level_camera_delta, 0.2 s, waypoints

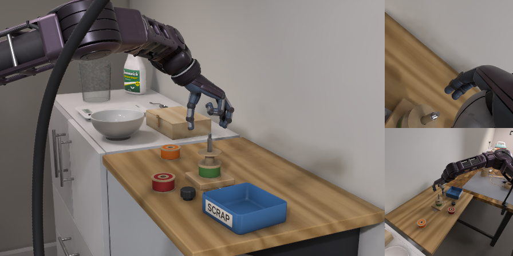R 34 304 1145, 0 100 -1, 95 0 32, 61, tips 12 2 105, 20 76 105, 5 76 105, -9 34 55, -18 33 50. Base. Camera 439, 0 26 96, 100 0 0

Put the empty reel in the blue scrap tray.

R507538502500500499499t500500500i500500500m500500500r500500500l500500500
